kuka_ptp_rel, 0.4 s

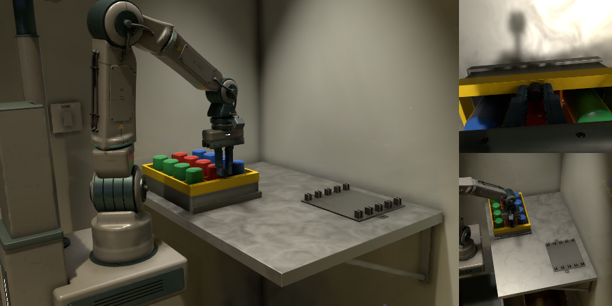R joints -57 -8 -50 130 -7 55 -79, 375 19 100, 0 0 -100, -100 -1 0, 19. Torso joints 461. Base. Camera -288 -1002 413, 54 81 -21, 83 -56 -3

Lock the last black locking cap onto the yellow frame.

PTP_REL {A1 0.03, A2 1.56, A3 -0.74, A4 0.69, A5 1.24, A6 -1.77, A7 -1.43}
GRIP(0.0)
